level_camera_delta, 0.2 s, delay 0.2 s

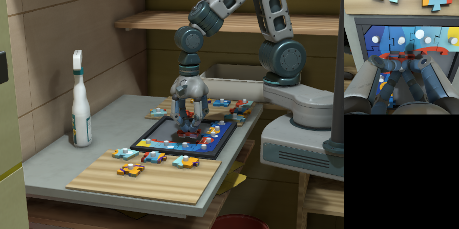R 45 549 1622, 1 100 0, -47 0 88, 10, tips 0 -14 155, 14 0 157, 0 15 156, -14 0 157. Base. Camera 614, 0 30 95, 100 2 0

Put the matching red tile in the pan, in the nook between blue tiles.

R500506501500500500490t500503498i489501495m500490495r511501494 B500500500
